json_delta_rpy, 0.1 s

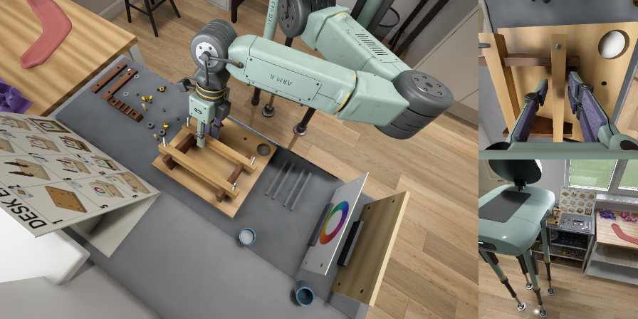R 611 -40 855, 26 1 -97, -97 -3 -26, 34. Base. Camera 804 170 1375, -34 -18 -92, -57 82 5

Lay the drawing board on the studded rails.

{"arm": {"position": {"x": -1.4, "y": -0.4, "z": 4.5}}}
